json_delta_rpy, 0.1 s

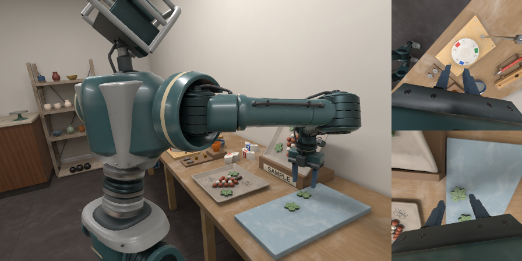R 502 -328 77, 0 1 -100, -11 -99 -1, 58. L 591 460 222, 1 -1 -100, 99 17 1, 30. Base. Camera -326 -569 528, 70 66 -27, 66 -75 -8

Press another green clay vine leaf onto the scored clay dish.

{"right": {"position": {"x": 0.0, "y": -0.4, "z": -4.6}}}
